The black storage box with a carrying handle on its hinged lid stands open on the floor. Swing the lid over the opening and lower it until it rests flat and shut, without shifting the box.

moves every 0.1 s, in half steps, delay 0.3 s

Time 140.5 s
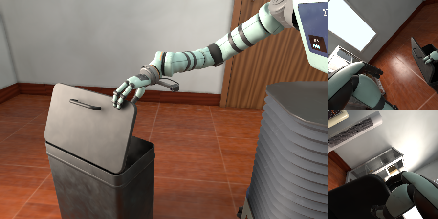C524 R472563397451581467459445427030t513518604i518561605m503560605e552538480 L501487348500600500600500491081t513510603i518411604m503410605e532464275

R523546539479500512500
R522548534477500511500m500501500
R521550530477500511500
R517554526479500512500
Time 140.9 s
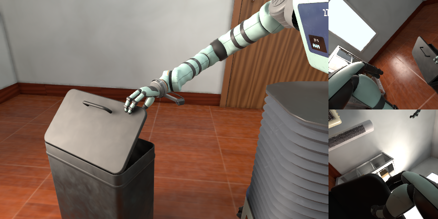C524 R477573407444569455464430438030t513518604i518561605m503560605e559534489 L501487348500600500600500491081t513510603i518411604m503410605e532464275

R514556520479500512500
R511552514480500511500
R508544511483500511500
R507534507489500508500
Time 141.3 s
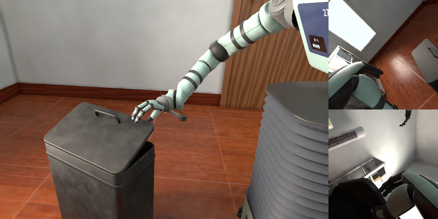C524 R481585413438556444471418450031t513518604i518561605m503561605e559535488 L501487348500600500600500491081t513510603i518411604m503410605e532464275

R506524503493500504500
R506510506503502497500
R507500510514502492500
R508496511519500490500
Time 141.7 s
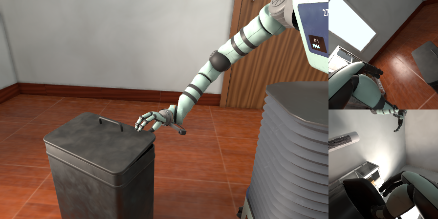C524 R482594415435544438478411460031t513518604i518561605m503561605e559543480 L501487348500600500600500491081t513510603i518411604m503410605e532464275

R508496511517500489500
R508496511517500489500
R508496511520500489500
R504498507523500486500
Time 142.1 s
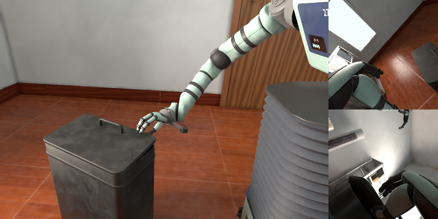C524 R484596417437554443473417451031t513518604i518561605m503561605e560542483 L501487348500600500600500491081t513510603i518411604m503410605e532464275

R500502503527500485500
R499504501529500483500
R497504500530500482500
R497504497530500482500
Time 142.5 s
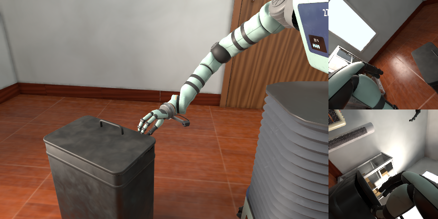C524 R485597419443568454465429439031t513518604i518561605m503561605e561536489 L501487348500600500600500491081t513510603i518411604m503410605e532464275

R497504497529498483500
R500504497526498486500i500499500
R500504497521500488500
hold
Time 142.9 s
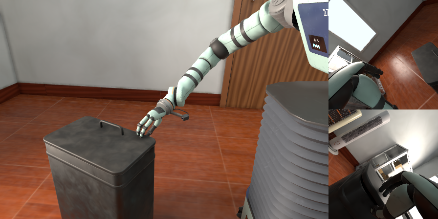C524 R484599420453583471457450425031t513518604i518562605m503561605e559533491 L501487348500600500600500491081t513510603i518411604m503410605e532464275

hold
R501506499501500499500i501497500
hold
R501502499i501496500
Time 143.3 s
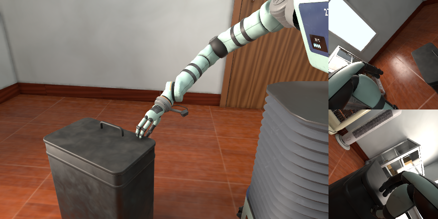C524 R484599420459589481454462420031t513518604i517563605m503561605e558531491 L501487348500600500600500491081t513510603i518411604m503410605e532464275

R504486501
R510466504t500496500i501500500m500504500
R520442506t500491500i500509500m500509500
R532432505t500486500i500516500m500514500
R540432503t500483500i499519500m500517500e541494527
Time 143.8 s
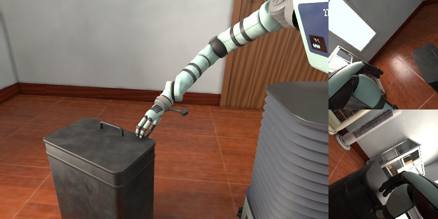C524 R484598420460590481454462420030t513518604i518560605m503561605e558531491 L501487348501600500600499491081t513510603i518411604m503410605e532465275

R542436503t500483501i500519500m500518500
R541444502t500484499i500512499m500515500
R537450501i500508499
R528460500i500504499
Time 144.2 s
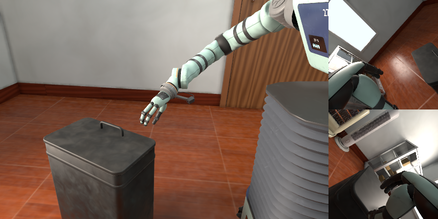C524 R490585422460590482454463419056t513505604i518575606m503574606e567529498 L501487348500600500600500491081t513510603i518411604m503410605e532464275

R520470500
R508484500
hold
R501498499
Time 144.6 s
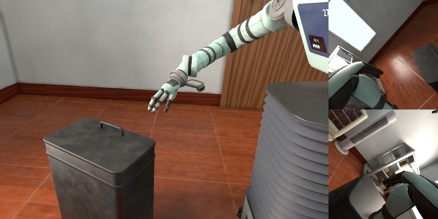C524 R498575422460590481454463420081t513490603i518588604m503589606e573526503 L501487348500600500600500491081t513510603i518411604m503410605e532464275

hold
R503496500
hold
hold
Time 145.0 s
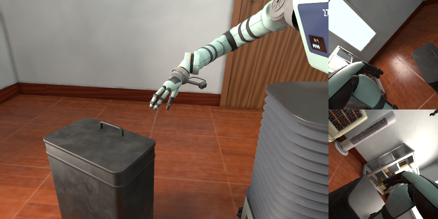C524 R499573423460590481454463419081t513489603i518589604m503589606e574526503 L501487348500600500600500491081t513510603i518411604m503410605e532465275

hold
hold
hold
hold
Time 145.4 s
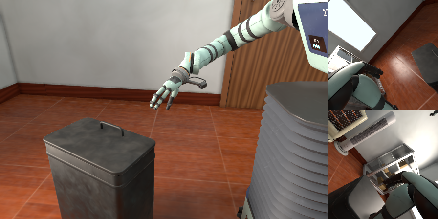C524 R499573423460590481454462419081t513489603i518589604m503589606e574525503 L501487348500600500600500491081t513510603i518411604m503410605e532464275

hold
hold
hold
hold
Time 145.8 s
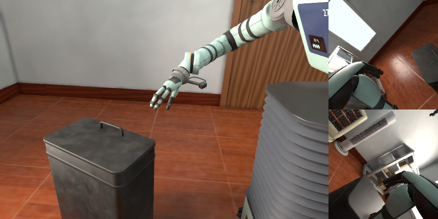C524 R499573423460590481454462419081t513489603i518589604m503589606e574525503 L501487348500600500600500491081t513510603i518411604m503410605e532464275

done
